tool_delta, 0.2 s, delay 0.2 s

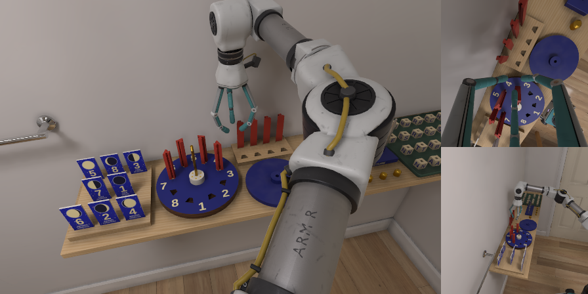R 10 441 628, 0 100 8, 11 8 -99, 35, tips 0 -24 200, 20 12 199, -20 12 199. Base. Camera 592, -4 64 77, 100 7 0

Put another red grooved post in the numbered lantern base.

R521453516511508589501t500500500i500500500m499500500
